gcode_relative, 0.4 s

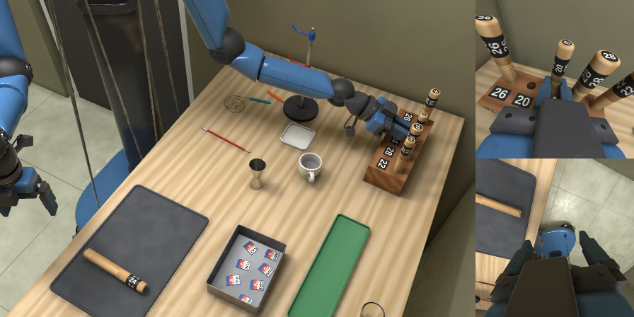R 522 -102 949, 0 0 -100, 0 -100 0, 94. L 291 828 910, 36 86 -37, 92 -38 0, 18. Base. Camera 1070 348 1793, -63 2 -78, 3 100 0

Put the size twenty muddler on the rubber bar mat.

T2 G91 G1 X0.2 Y0.1 Z31.1 A0.0 B0.0 C0.0 S0.0
